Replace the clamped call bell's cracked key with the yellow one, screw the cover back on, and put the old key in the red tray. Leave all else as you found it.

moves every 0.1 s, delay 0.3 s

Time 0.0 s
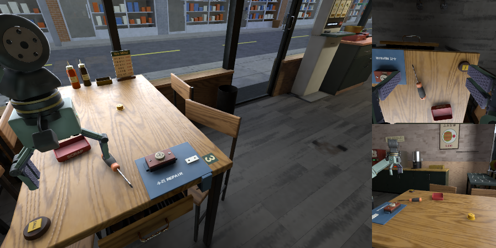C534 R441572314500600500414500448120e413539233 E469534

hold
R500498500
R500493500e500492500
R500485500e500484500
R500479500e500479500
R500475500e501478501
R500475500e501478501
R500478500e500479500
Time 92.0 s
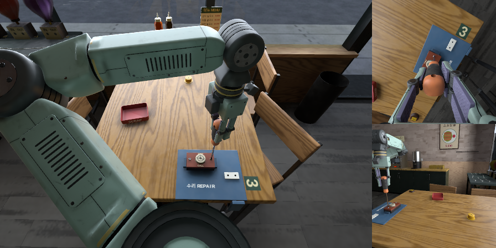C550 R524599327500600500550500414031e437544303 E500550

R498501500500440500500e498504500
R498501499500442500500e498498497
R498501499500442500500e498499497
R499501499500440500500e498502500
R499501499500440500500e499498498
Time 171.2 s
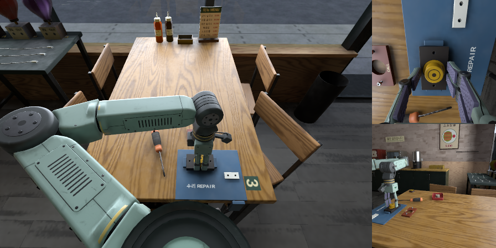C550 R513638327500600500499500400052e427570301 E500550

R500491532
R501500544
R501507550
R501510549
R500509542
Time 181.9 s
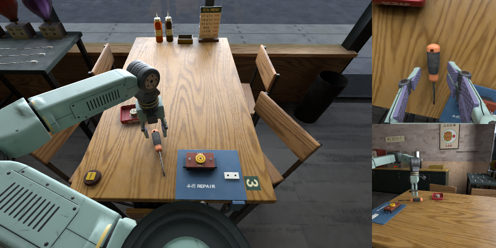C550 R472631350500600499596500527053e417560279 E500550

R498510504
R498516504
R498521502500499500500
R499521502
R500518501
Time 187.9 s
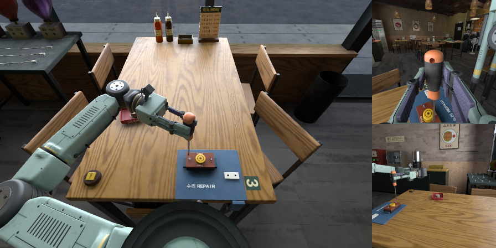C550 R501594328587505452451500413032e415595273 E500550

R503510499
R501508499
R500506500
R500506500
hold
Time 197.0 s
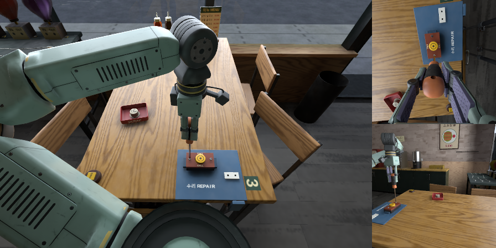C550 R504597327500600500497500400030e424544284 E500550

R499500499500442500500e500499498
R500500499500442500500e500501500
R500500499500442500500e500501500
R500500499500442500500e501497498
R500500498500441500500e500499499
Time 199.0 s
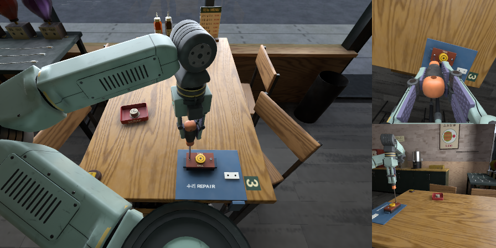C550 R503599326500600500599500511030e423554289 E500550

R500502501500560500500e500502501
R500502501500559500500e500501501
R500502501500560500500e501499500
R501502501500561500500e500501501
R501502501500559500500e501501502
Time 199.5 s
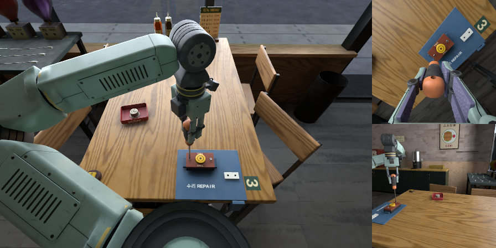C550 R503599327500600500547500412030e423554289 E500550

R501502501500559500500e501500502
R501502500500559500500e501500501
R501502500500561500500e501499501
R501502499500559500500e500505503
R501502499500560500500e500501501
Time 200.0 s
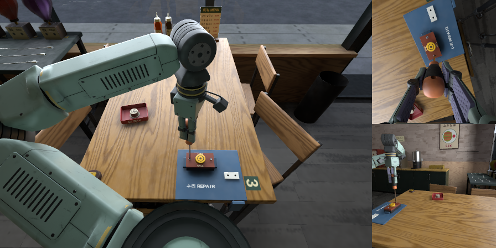C550 R504599327501600500451500413030e423554289 E500550

R501502499500560500500e501498500
R500502499500559500500e501501501
R500502499500561500500e500500500
R500501499500557500500e500504502
R500499499500534500500
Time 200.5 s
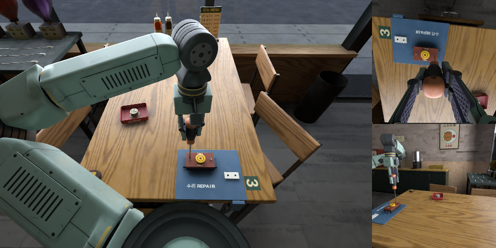C550 R504599327500600500401500514030e423554290 E500550

R500496500500510501500
R500495500500479500500
R500497501500454500500
R499500501500443500500
R499500501500441500500e503476487
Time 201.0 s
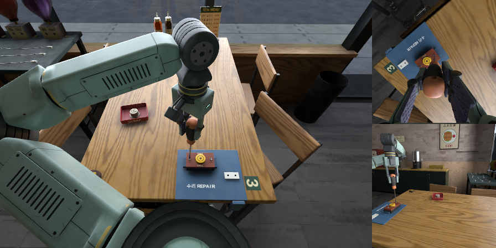C550 R504598327500600500418500558030e423555290 E500550

R499500501500442500500e501489493
R499500501500442500500e501494496
R499500501500441500500e500496497
R499499500500441500500e499501499
R499499500501443500500e499502500
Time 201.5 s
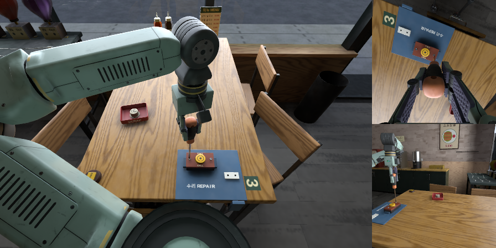C550 R504598327500600500409500458030e425544285 E500550

R499500500500441500500e500499498
R499500500500442500500e499500499
R499500499500442500500e499503500
R499500499500441500500e500499498
R499500499500441500500e500499498
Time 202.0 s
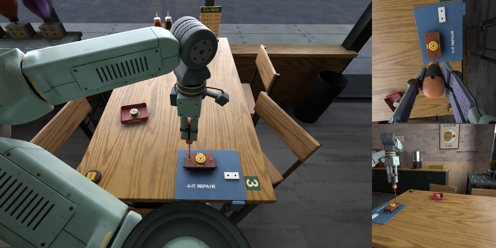C550 R503598327500600500496500400030e424543284 E500550

R500499499500442500500e499502501
R500500499500442500500e500500500
R500500499500441500500e501498499
R500500499500441500500e500501500
R501500499500442500500e500501501
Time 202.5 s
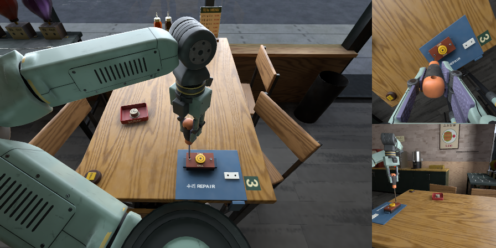C550 R503598327500600500587500450030e424544283 E500550

R501501499500441500500e501498500
R501503499500442500500e500501501
R501505499500451500500e499506503
R500504500500491500500e497515507
R499503500500533500500e497519509
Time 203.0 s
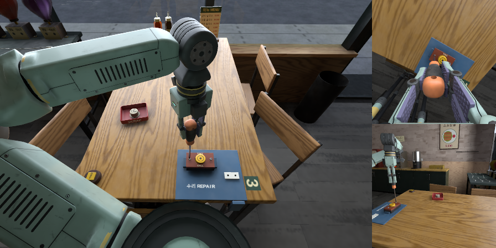C550 R503598326500600500583500556030e424543283 E500550

R499502501500555500500
R499502501500559500500
R499502501500560500500e499511505
R499502501500559500500e499501499
R499502501500559500500e500499499
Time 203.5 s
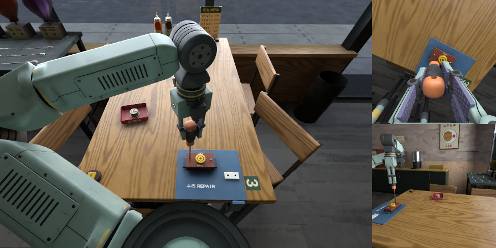C550 R503599326500600500595500532030e423551287 E500550

R500502501500560500500e501500501
R500502501500560500500e501500501
R500502501500560500500e501499501
R501502501500559500500e501503503
R501502501500560500500e501501502
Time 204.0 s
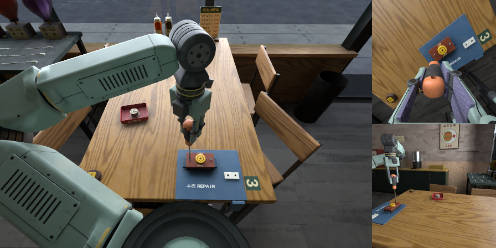C550 R503599327500600500564500423030e423554289 E500550

R501502501500561500500e501499501
R501502500500560500500e500501501
R501502500500559500500e501499501
R501502500500560500500e501499501
R501502500500559500500e501500501
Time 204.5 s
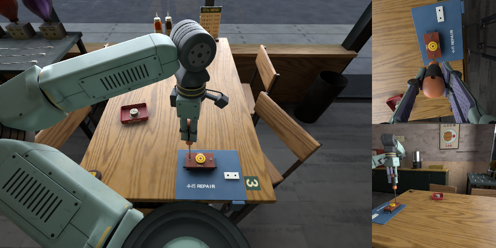C550 R503599327500600500471500404030e423554289 E500550

R501502499500559500500e501500501
R501502499500560500500e500505503
R501502499500559500500e500501501
R500502499500560500500e500506503
R500502499500557500500
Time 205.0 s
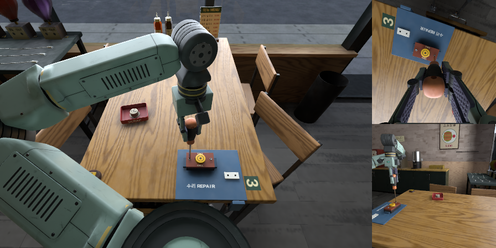C550 R504599327500600500400500492030e423555290 E500550

R500502499500536500500
R500502500500513500500
hold
hold
R500499500
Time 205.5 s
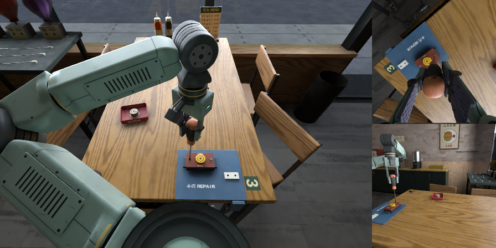C550 R504599327500600500421500562030e423559292 E500550

R500496500500496500500
R500495500500476500500
R500497501500455500500e501473487
R499499502500444500500
R499500501500442500500
R499500501500441500500e503476487
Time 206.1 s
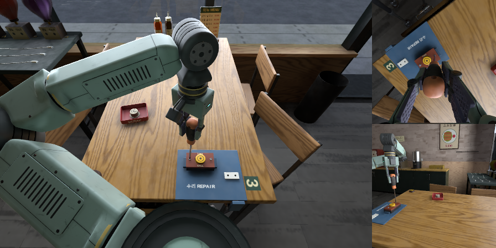C550 R504598327500600500409500542030e424553290 E500550

R499500501500442500500e502486492
R499500501500442500500e499499498
R499500500500441500500e498504501
R499499500500442500500e499500499
R499499500500442500500e499499498
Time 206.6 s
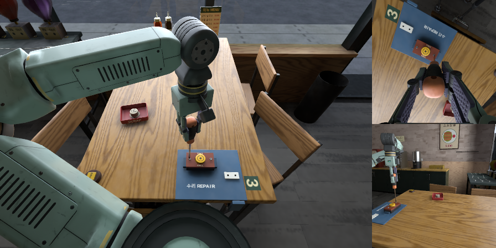C550 R504598327500600500414500448030e425543284 E500550

R499500500500442500500e499503500
R499500500500440500500e499501499
R499500499500441500500e500499498
R499500499500441500500e499501499
R500500499500442500500e499502500
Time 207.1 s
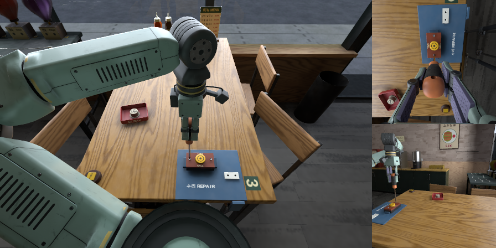C550 R503598327500600500507500400030e424544284 E500550

R500500499500442500500e501497498
R500500498500442500500e501497498
R500500498500443500500e500502501
R500500499500441500500e500500500
R501500500500442500500e501500501
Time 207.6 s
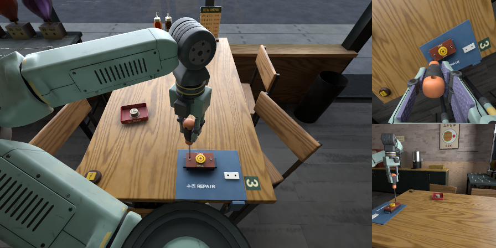C550 R503598327500600500592500462030e424544283 E500550

R501503499499443500500e500503503
R501506499499449500500e500501501
R500505500500488500500e499508504
R499502500500530500500e497517508
R499502501500552500500e497520510
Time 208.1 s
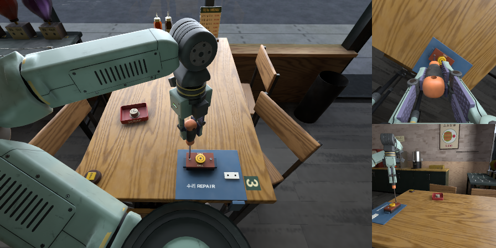C550 R503598326500600500577500564030e424545284 E500550

R499502501500556500500
R499502501500556500500e499516508
R499502501500557500500e500510505
R500502501500555500500e500500500
R500502501500556500500e500501501
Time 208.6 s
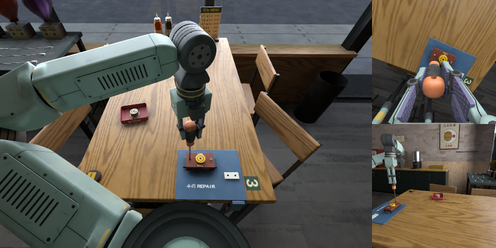C550 R503599327500600500596500527030e423552287 E500550

R500502501500556500500e500501501
R500502501500555500500e500499500
R500502501500555500500e500502501
R501502501500556500500e500499500
R501502501500556500500e501505504
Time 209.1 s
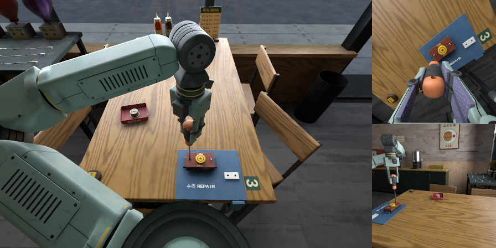C550 R503599327500600500572500431030e423554289 E500550

R501502500500556500500e500502502
R501502500500556500500e500502502
R501502500500556500500e500501501
R501502500500555500500e501498500
R501502500500555500500e500501501
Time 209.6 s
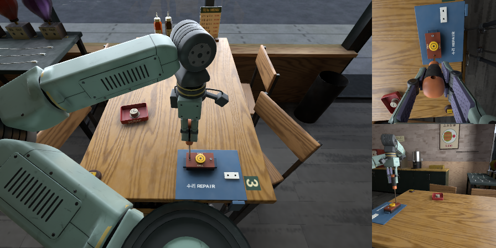C550 R504599327500600500479500402030e423554289 E500550

R501502499500557500500e500499500
R501502499500555500500e500500500
R500502499500556500500e500501500
R500502499500555500500e500498499
R500502499500556500500e500502501
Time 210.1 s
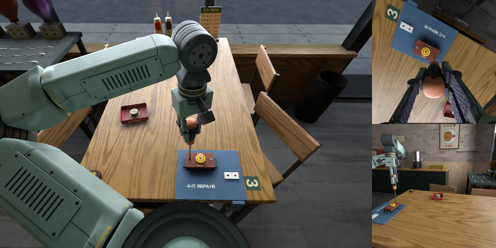C550 R504599327500600500403500477030e423554290 E500550

R500501499500552500500
R500499499500534500500
R500496500500509500500
R500495500500478500500e501483493
R500497501500454500500e501471486
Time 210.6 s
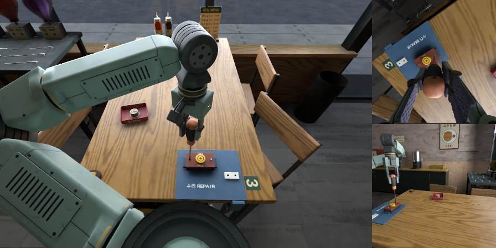C550 R504599327500600500425500566030e423558291 E500550

R500500501500445500500e502475487
R500500501500442500500
R499499501500441500500e502483491
R499499501500441500500e501490494
R499500501500441500500e500497497
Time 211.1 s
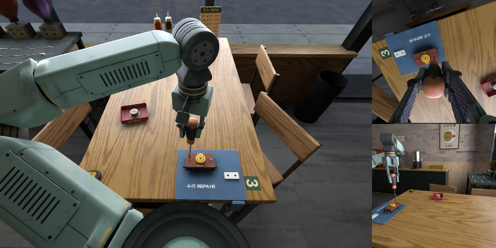C550 R504598327500600500402500520030e424549287 E500550

R499500501500442500500e500498498
R499500501500443500500e499498498
R499500500500441500500e499502500
R499500499500442500500e499503500
R499500499500442500500e500499498
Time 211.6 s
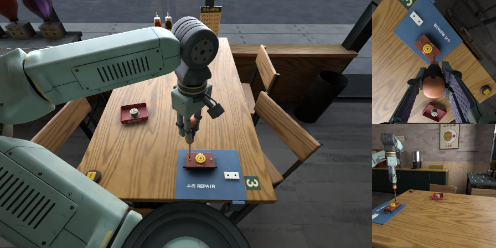C550 R504598327500600500437500422030e425543284 E500550

R499500499500442500500e499500498
R499500499500442500500e499503500
R499500499500441500500e500500499
R500499499500441500500e500499499
R500499499500441500500e500502501
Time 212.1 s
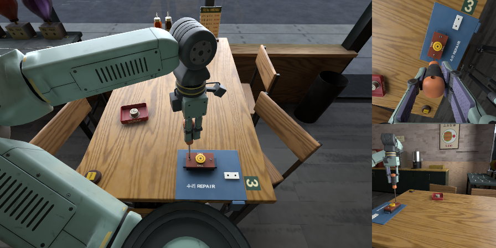C550 R503598327500600500550500413030e424544284 E500550

R500500499500441500500e500500500
R500500499500442500500e501497499
R501500499500442500500e500501501
R501504499500442500500e500503502
R501506499499447500500e500501501
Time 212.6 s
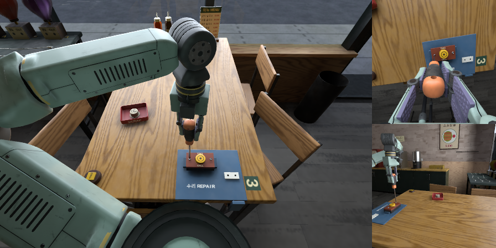C550 R503598327500600500600500494030e424544283 E500550

R501504500500465500500e501499500
R500502500500488500500
hold
R500502500
R500502500500504500500
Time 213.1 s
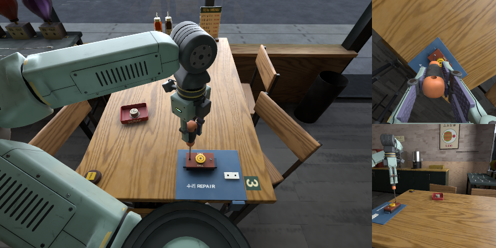C550 R503599326500600500564500577030e424544283 E500550

R500502500500524500500
R499502501500546500500
R499502501500556500500
R499502501500558500500e498521510
R499502501500559500500e499510505
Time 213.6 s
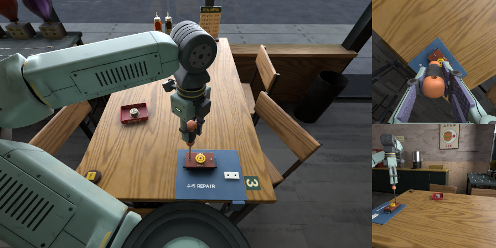C550 R503599326500600500572500569030e424546284 E500550

R499502501500559500500e499501500
R500502501500559500500e500500500
R500502501500559500500e501503502
R500502501500558501500e501500502
R500502501500559500500e500499500
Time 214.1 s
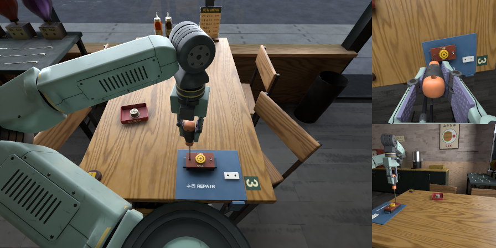C550 R503599327501600500592499461030e423554288 E500550

R500502501500558500500e501499501
R501502501500559501500e501499502
R501502501500559501500e501503504
R501502501500559500500e501499501
R501502500500559500500e500502502
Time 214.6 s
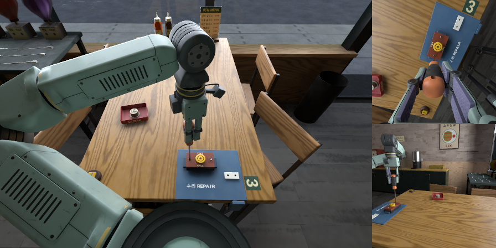C550 R503599327501600500521500402030e423554289 E500550

R501502500501557500500e500502501
R501502500500559500500e501496499
R501502500500558500500e500501501
R501502499501559500500e500500500
R500502499501559500500e501502501
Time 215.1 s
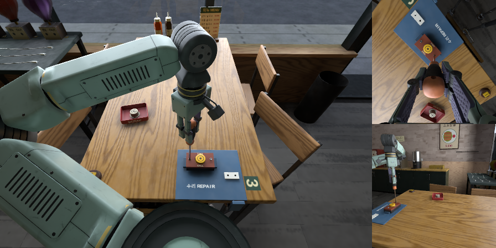C550 R504599327500600500418500443030e423554290 E500550

R500502499500559500500e500501500
R500501499500555500500
R500499500500535500500
R500496500500509500500
R500495500500478500500e501483493
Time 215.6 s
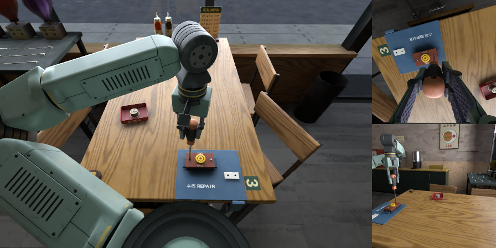C550 R504599327500600500407500536030e423555290 E500550

R500497501501454500500e502471486
R500500501500445500500e502475487
R499500501500443500500
R499499501500442500500e502484491
R499499501500442500500e501491495
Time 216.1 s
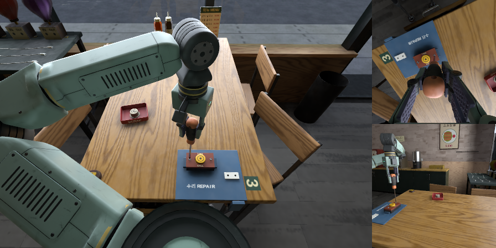C550 R504598327500600500405500530030e424551288 E500550

R499500501500442499500e499501499
R499500501500442500500e499499498
R499500500500442500500e500497497
R499500500500442500500e500500499
R499500499500442500500e499501499
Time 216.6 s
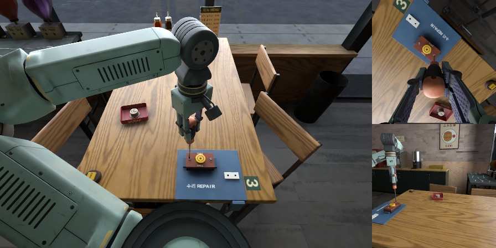C550 R504598327500600500429500430030e424544285 E500550

R499500499500441500500e500499498
R499500499500441500500e499501499
R499500499500442500500e499504501
R500500499500442500500e500499499
R500499499500441500500e500498498
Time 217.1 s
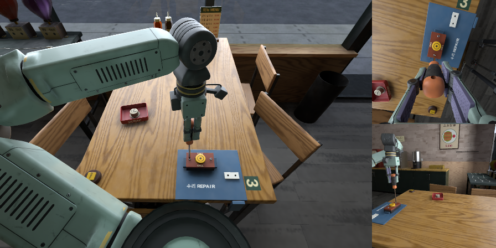C550 R503598327500600500540500408030e424544283 E500550

R500499499500441500500e500502501
R500500499500441500500e500501500
R500500499500441500500e501497499
R501501499500441500500e500499500
R501504499500442500500e500502502
